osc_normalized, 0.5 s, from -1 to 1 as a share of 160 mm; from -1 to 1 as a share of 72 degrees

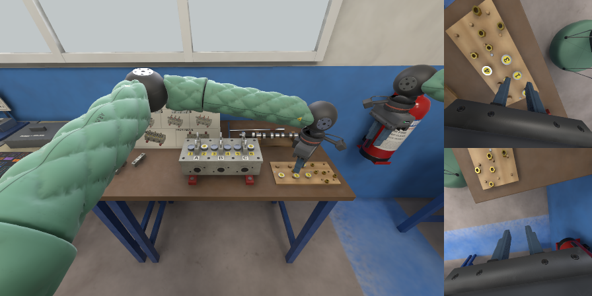R 653 -564 152, 0 0 -100, 100 -1 0, 31. L 593 -292 73, 0 0 -100, -74 67 0, 32. Base. Head 0 39. Camera 147 -9 532, 77 0 -64, 0 -100 -1

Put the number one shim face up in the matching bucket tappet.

[0.000, 0.006, 0.003, 0.000, 0.000, 0.000, 0.44, -0.004, -0.011, -0.039, 0.002, 0.003, -0.003, 0.42, 0.000, 0.000, -0.001, 0.000, 0.000]
